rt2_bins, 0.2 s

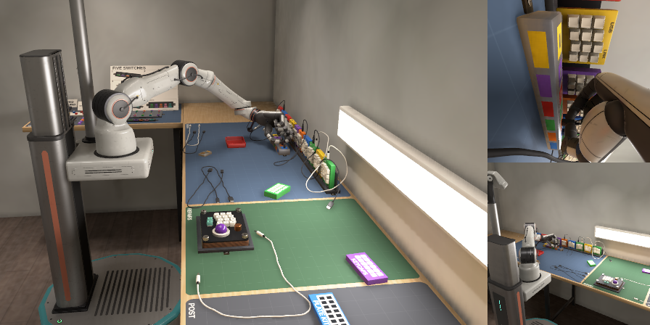R 773 235 40, 12 -84 -52, 98 2 21, 0, tips 20 54 153, 26 77 158, 10 64 89, -14 61 79, -32 60 72. Base. Camera 350 -1652 659, 12 93 -35, 99 -12 1

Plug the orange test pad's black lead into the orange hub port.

0 128 128 132 128 128 128 255 128 128 128 128 128 128 128 128 128 128 128 128 128 128 128 128 128 128
